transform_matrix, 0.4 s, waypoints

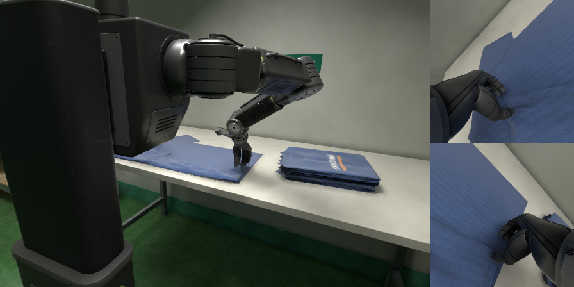R 537 -130 36, -18 1 -98, 98 -3 -18, 34, tips 13 16 105, 18 62 105, 3 63 105, -11 63 102, -24 65 92. L 646 360 36, -14 1 -99, -99 4 14, 34, tips 12 -16 105, 18 -63 105, 3 -63 105, -10 -63 102, -23 -65 92. Base. Camera -351 -393 408, 88 36 -30, 39 -92 1
right matrix: 0.035 0.983 -0.182 0.537 0.999 -0.034 0.006 -0.130 0.000 -0.182 -0.983 0.036; gripper: 0.034; thumb: 0.013 0.016 0.105; index: 0.018 0.062 0.105; middle: 0.003 0.063 0.105; ring: -0.011 0.063 0.102; little: -0.024 0.065 0.092
left matrix: -0.037 -0.989 -0.144 0.646 -0.999 0.036 0.006 0.360 -0.001 0.144 -0.990 0.036; gripper: 0.034; thumb: 0.012 -0.016 0.105; index: 0.018 -0.063 0.105; middle: 0.003 -0.063 0.105; ring: -0.010 -0.063 0.102; little: -0.023 -0.065 0.092
base: 0.000 0.000 0.000

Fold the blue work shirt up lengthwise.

right matrix: 0.034 0.999 -0.003 0.576 0.999 -0.034 0.002 -0.133 0.002 -0.003 -1.000 0.073; gripper: 0.036; thumb: 0.013 0.015 0.104; index: 0.018 0.063 0.105; middle: 0.003 0.064 0.105; ring: -0.011 0.065 0.102
left matrix: -0.037 -0.999 -0.003 0.660 -0.999 0.037 0.005 0.360 -0.005 0.003 -1.000 0.071; gripper: 0.036; thumb: 0.012 -0.015 0.105; index: 0.018 -0.064 0.105; middle: 0.003 -0.064 0.105; ring: -0.010 -0.064 0.102; little: -0.023 -0.066 0.092
